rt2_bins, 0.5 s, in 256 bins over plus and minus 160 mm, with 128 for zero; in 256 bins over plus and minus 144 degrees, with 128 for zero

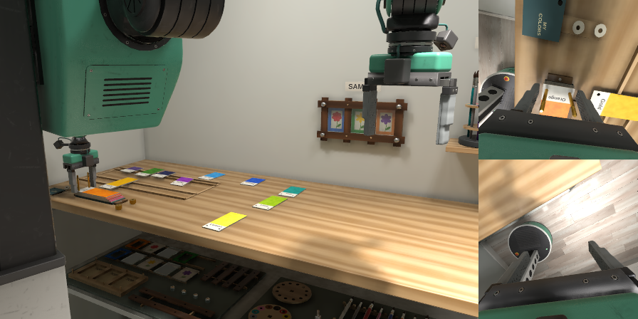R 363 -449 321, 0 0 -100, 0 -100 0, 110. L 231 616 32, 0 1 -100, 95 31 0, 68. Base. Camera -257 -757 424, 64 73 -22, 75 -66 -1

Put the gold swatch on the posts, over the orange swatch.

0 128 128 128 128 128 128 0 137 129 186 128 128 139 96 128 128 128
